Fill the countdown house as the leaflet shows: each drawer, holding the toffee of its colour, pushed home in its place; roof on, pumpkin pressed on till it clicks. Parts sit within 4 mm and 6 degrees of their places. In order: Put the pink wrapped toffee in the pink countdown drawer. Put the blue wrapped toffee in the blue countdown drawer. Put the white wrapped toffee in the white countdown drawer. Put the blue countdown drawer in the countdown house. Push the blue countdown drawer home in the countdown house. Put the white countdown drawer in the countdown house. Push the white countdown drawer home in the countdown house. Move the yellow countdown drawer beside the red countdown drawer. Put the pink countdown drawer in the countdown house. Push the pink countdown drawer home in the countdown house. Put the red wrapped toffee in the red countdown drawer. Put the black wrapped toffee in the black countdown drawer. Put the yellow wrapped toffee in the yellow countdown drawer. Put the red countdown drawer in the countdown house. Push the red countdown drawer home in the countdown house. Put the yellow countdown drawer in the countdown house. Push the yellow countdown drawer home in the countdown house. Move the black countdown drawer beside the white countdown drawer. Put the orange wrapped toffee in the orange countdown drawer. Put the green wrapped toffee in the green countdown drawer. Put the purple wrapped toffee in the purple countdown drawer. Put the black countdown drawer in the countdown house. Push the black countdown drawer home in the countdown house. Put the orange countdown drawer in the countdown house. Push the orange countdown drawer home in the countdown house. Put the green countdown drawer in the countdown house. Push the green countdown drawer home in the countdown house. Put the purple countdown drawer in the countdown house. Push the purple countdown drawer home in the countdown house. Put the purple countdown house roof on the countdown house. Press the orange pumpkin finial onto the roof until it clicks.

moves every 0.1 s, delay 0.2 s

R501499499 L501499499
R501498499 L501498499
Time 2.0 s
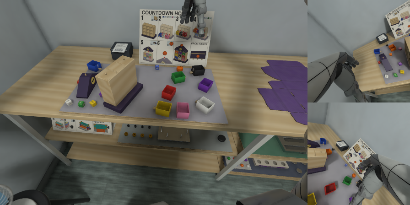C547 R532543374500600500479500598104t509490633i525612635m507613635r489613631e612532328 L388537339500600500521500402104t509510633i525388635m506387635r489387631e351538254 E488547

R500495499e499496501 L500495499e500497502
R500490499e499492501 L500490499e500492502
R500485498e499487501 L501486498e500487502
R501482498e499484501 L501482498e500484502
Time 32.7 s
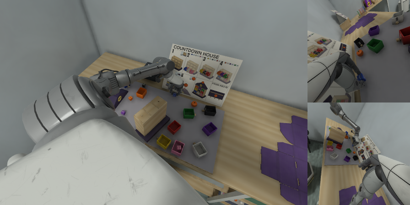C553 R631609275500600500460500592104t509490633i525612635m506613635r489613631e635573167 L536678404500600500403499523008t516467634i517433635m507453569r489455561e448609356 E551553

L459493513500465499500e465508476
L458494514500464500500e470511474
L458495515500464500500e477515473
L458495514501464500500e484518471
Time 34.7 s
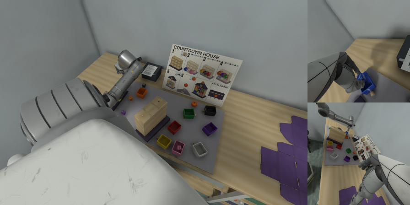C553 R631609275500600500460500592104t509490633i525612635m506613635r489613631e635573167 L451668435501600500565499424008t516467634i517433635m507451568r489453560e440629331 E551553

L499499499
hold
hold
L500504498
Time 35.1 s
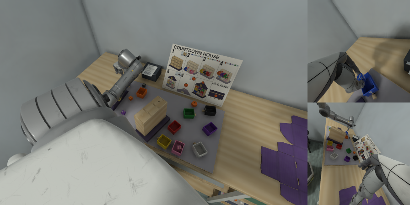C553 R631609275500600500460500592104t509490633i525612635m506613635r489613631e635573168 L450668436500600500568500427008t516467634i517433635m507451568r489453560e440628333 E551553

L499509497500499500500
L498514497
L498517497500499500500t501492498i501508498
L499514497t500497499i500503499
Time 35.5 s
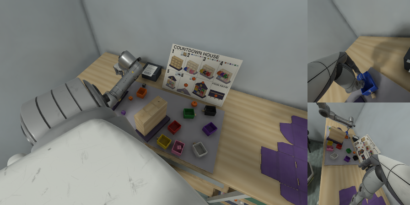C553 R631609275500600500460500592104t509490633i525612635m506613635r489613631e635573168 L450671435500600500569500428008t516467634i517433635m507451568r489453560e441628332 E551553

L500508498t500501500i500499500
hold
Lt500501500i500499500
Lt500501500i500499500
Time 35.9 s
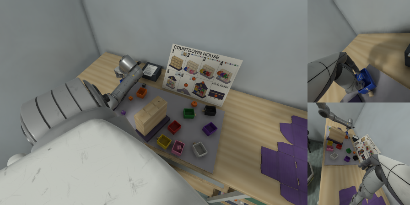C553 R631609275500600500460500592104t509490633i525612635m506613635r489613631e635573168 L449677435500600500570500428010t516468634i517432636m507451568r489453560e442629331 E551553

L499499499t500503500i500497500
hold
Lm500500502r500501502
L500498499i500498500m500501502
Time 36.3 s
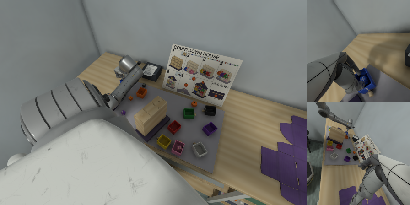C553 R631609275500600500460500592104t509490633i525612635m506613635r489613631e635573168 L449677435500600500570500428013t515470634i517430635m507451568r489453560e442630331 E551553

L500493499t499503500i499495500m500501505r500502505
L499487498i499495500m500500504r500501506
L495481490i499497500m500501507r500501506
L490478481500501500500m500500504r500501505
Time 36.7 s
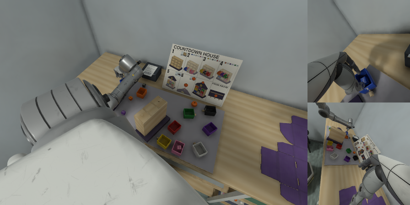C553 R631609275500600500460500592104t509490633i525612635m506613635r489613631e635573168 L449675435500600500569500428016t515472634i517427635m507452571r489455564e442629331 E551553

L484480467500503500500t500501500r500501504
L478483455500504500500m500500502e468506464
L474487449499503500500m500500502e466505457
L472490446499503500500m500500502e468503453
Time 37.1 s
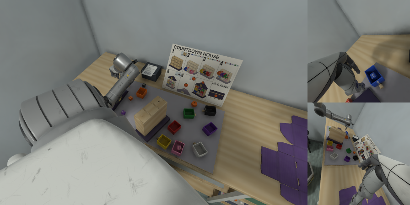C553 R631609275500600500460500592104t509490633i525612635m506613635r489613631e635573167 L444667424500600501567500426019t515473634i516424635m507452576r489457570e435631324 E551553

L473497446499504500500m500500502e471502449
L473503446499504500500m500500502e474500446
L473509446499504500500e476497443
L472514447499504500500e479494441
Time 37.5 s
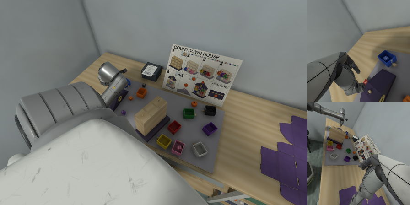C553 R632609276500600500460500592104t509490633i525612635m506613635r489613631e635573168 L433664402500600501563501422019t515474634i516424635m507453579r489457571e420633303 E551553

L473515449500503500500e483492443
L476514453500503500500
L483510466
L489506480499501499500
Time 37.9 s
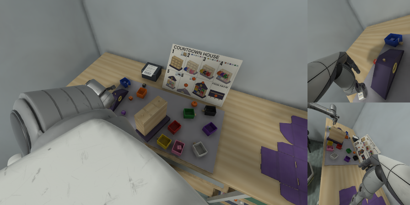C553 R632609276500600500460500592104t509490633i525612635m506613635r489613631e635573168 L421669380499600500559501419019t515474634i516424635m507453579r489457571e411630278 E551553

L494503490
L497501495500501500500
hold
L499500499
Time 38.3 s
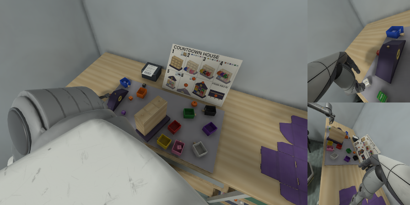C553 R632609276500600500460500592104t509490633i525612635m506613635r489613631e635573169 L417672372500600500557500418019t515474634i516424635m507453579r489457571e409627266 E551553

hold
hold
hold
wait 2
L499500500
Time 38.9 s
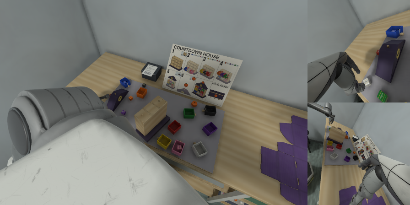C553 R632609276500600500460500592104t509490633i525612635m506613635r489613631e635573168 L417672372500600500557500418019t515474634i516424635m507453579r489457571e409627265 E551553

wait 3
L499506499500501500500
L500513499500502500500
L500519498500503500500
L499523498500503500500t500499500i500502500
L499519498t501496500i500505500
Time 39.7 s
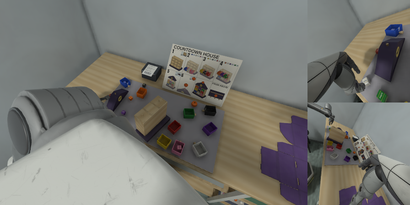C553 R632609276500600500460500592104t509490633i525612635m506613635r489613631e635573168 L417675372500600500556500417019t515474634i516424635m507453579r489457571e409628265 E551553

L500512499i500505500
Lt501496500i500505500
Lt500497500i500505500
Lt500497500i500506500
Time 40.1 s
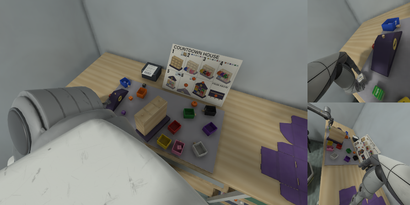C553 R632609276500600500460500592104t509490633i525612635m506613635r489613631e635573168 L417683371500600500553500415014t515471634i516428636m507453579r489457571e411629263 E551553

L499500499t501497500i501506500
Lt500501500i500502499
Lt500496499i501505498
Lt500491498i501509497m500500497r500500497
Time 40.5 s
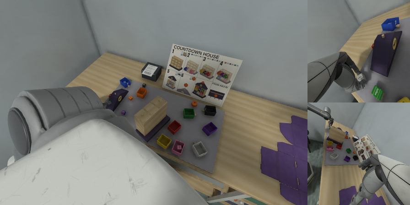C553 R632609276500600500460500592104t509490633i525612635m506613635r489613631e635573168 L417683371499600500553500415010t515469634i516433636m507453580r489457571e411629263 E551553

Lt501488497i502510497
L499499500t501488497m500500496r500500497
L500494500t501488497i502510497m500500497r500500497
L501487500500501499500t501489497m500500497r500500497e493495502
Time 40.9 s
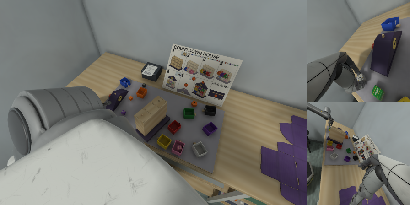C553 R632609276500600500460500592104t509490633i525612635m506613635r489613631e635573168 L417683371499600500553500415009t515468634i517434635m507453578r489457569e411629263 E551553

L508480502500504500500t501489497m500500497r500500497e489492504
L517475505500509500500t501489497m500500497r500499497
L531474509500516500500
L544476512500522500500t501489497m500500497r500499497
